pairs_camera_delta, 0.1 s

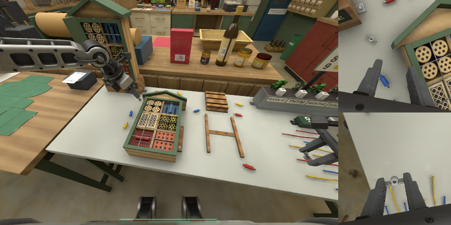R 424 132 339, 1 66 75, 13 -74 66, 29. L -160 -87 513, 26 41 88, 74 50 -45, 40. Base. Head 0 49. Camera 444, 0 -66 -75

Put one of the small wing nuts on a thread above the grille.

R: position x=-60 y=-21 z=+11 rotation rx=+0.0 ry=-1.4 rz=-0.8 grip=-9 | L: position x=-9 y=-33 z=+29 rotation rx=+5.5 ry=+12.1 rz=+4.7 | base forward=+0 left=+0 turn_left=+0.0 | head pan=+0.0 tilt=-0.1
